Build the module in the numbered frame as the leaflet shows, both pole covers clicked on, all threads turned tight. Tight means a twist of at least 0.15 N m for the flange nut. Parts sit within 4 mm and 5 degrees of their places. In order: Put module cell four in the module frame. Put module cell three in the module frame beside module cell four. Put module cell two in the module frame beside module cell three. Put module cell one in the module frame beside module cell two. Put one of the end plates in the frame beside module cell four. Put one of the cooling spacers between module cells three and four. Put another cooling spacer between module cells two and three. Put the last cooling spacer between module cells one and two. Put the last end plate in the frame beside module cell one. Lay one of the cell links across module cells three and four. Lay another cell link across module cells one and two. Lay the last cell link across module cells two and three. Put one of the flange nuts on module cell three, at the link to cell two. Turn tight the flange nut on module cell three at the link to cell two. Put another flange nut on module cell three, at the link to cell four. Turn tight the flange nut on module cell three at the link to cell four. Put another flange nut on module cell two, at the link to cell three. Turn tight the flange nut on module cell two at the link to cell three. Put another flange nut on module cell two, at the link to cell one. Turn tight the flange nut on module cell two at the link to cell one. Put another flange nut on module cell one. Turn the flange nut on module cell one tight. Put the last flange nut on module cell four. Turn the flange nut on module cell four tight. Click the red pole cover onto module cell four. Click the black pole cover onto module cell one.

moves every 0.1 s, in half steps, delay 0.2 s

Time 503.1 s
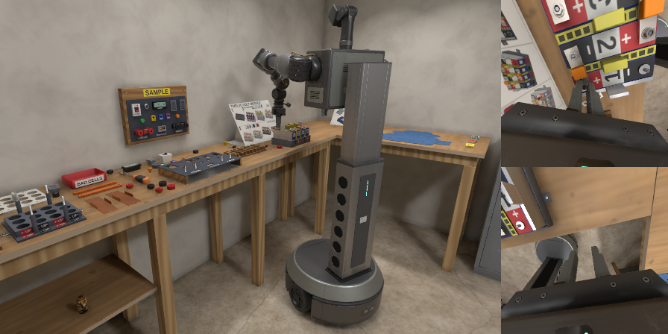C518 R629579780500600500565500576027e684484774 L546593751500600500535500406014e518488708

L498500499500452500500
L500500500500406500500
L500498500500376500500
L498500499500374500500
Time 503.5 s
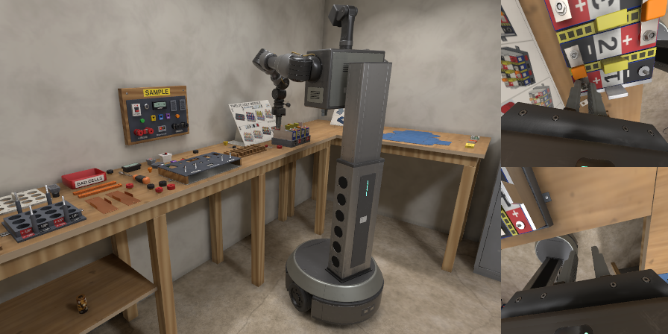C518 R629579780500600500565500576027e684484774 L546593751500600500551500414014e517490707

L498500499500398500500
L500500500500426500486
L500498500500462500500
L500500500
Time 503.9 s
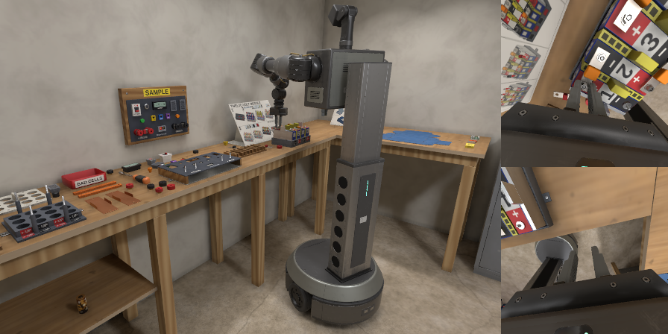C518 R629579780500600500565500576027e684484774 L546593751500600500597500477014e514496706

L500500500500498500500
hold
hold
hold
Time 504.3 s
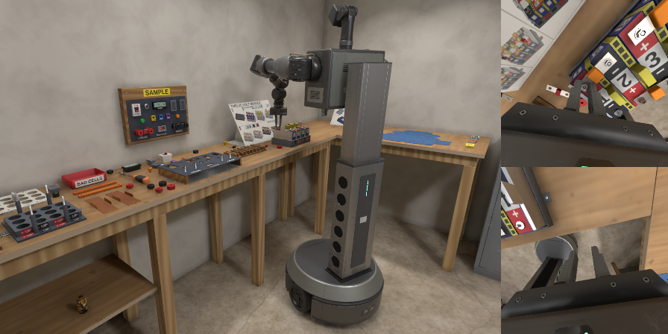C518 R629579780500600500565500576027e684484774 L546593751500600500599500483010e514496706

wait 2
L500510500
L500520500500506500500
L500522500500536500500
L500522500500568500500
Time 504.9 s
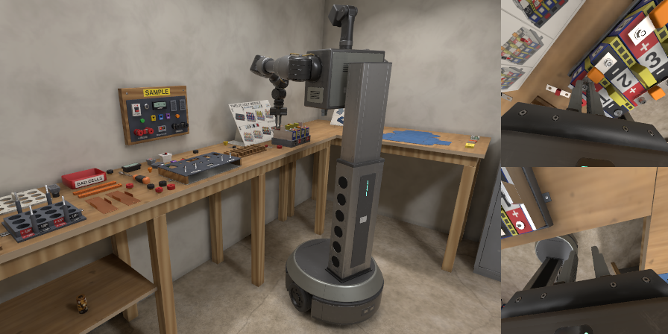C518 R629578780500600500565500576027e684484774 L546593751500600500599500483009e514497706

L500520500498592499500
L500518500498592499500
L501510498498564499500
L501502498
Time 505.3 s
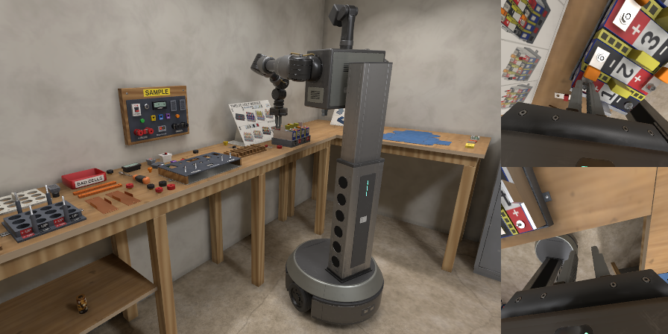C518 R629579780500600500565500576027e684484774 L546594751500600501583500444010e516494707

L501500498
hold
L501500498500502500500
hold
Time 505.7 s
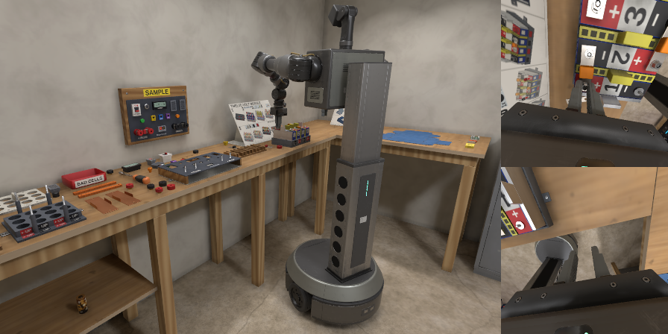C518 R629579780500600500565500576027e684484774 L546594751500600500570500429010e516492707

hold
L501500498500500500510
L501500498500500500504
hold
hold
